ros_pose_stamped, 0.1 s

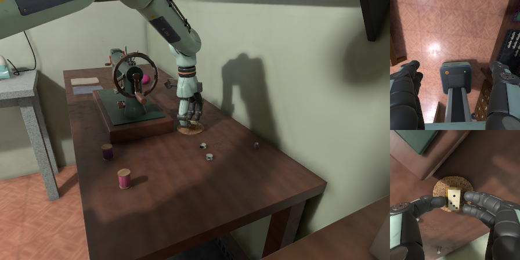R 390 -859 25, -4 -7 -100, 56 -83 4, 35, tips 0 -30 159, 15 27 160, -15 28 160. L 577 -11 213, 0 0 -100, 0 -100 0, 152, tips 0 92 177, 15 -91 178, -15 -91 178. Camera -286 -374 426, 71 -53 -46, -59 -81 3
right_pose: {position: {x: 0.3899, y: -0.8595, z: 0.0253}, orientation: {x: 0.955, y: 0.293, z: -0.032, w: 0.029}}
right_gripper: {position: 0.0351}
right_thumb: {thumb_x: 0.0000, thumb_y: -0.0301, thumb_z: 0.1588}
right_index: {index_x: 0.0152, index_y: 0.0274, index_z: 0.1605}
right_middle: {middle_x: -0.0152, middle_y: 0.0277, middle_z: 0.1602}
left_pose: {position: {x: 0.5772, y: -0.0113, z: 0.2126}, orientation: {x: -1.000, y: 0.000, z: 0.000, w: 0.000}}
left_gripper: {position: 0.1523}
left_thumb: {thumb_x: 0.0000, thumb_y: 0.0921, thumb_z: 0.1766}
left_index: {index_x: 0.0152, index_y: -0.0906, index_z: 0.1780}
left_middle: {middle_x: -0.0152, middle_y: -0.0906, middle_z: 0.1780}

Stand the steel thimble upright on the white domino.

right_pose: {position: {x: 0.3839, y: -0.8620, z: 0.0439}, orientation: {x: 0.953, y: 0.299, z: -0.034, w: 0.033}}
right_gripper: {position: 0.0355}
right_thumb: {thumb_x: 0.0000, thumb_y: -0.0300, thumb_z: 0.1588}
right_index: {index_x: 0.0152, index_y: 0.0276, index_z: 0.1604}
right_middle: {middle_x: -0.0152, middle_y: 0.0279, middle_z: 0.1601}
left_pose: {position: {x: 0.5771, y: -0.0114, z: 0.2129}, orientation: {x: -1.000, y: 0.000, z: 0.000, w: 0.000}}
